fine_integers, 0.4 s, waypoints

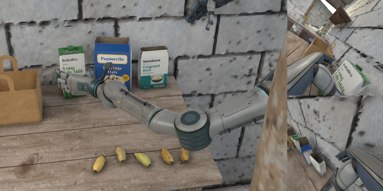R 510 -18 1078, 7 52 -85, 95 -29 -10, 93, tips 15 -10 122, 21 103 119, 4 105 123, -13 105 119, -28 101 98. L 766 387 942, 83 -54 -15, -55 -83 -6, 93, tips 15 13 120, 21 -107 117, 4 -108 122, -13 -108 118, -28 -104 97. Camera -169 1142 1646, 52 -64 -56, -77 -64 2
50991,-1827,107827,-21831,-15706,-5230,9310,1482,-972,12204,2128,10338,11906,393,10507,12291,-1256,10536,11947,-2838,10149,9843,76613,38653,94151,20535,-6790,17974,9310,1533,1293,12050,2142,-10656,11728,439,-10817,12179,-1287,-10825,11753,-2781,-10432,9658

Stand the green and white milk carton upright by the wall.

50984,-1852,107812,-21839,-15703,-5226,9310,1481,-970,12204,2128,10337,11907,393,10506,12291,-1256,10535,11947,-2838,10148,9843,73865,40447,97034,21714,-7375,16860,9310,1567,1279,12030,2154,-10718,11754,447,-10861,12194,-1281,-10841,11746,-2781,-10454,9660
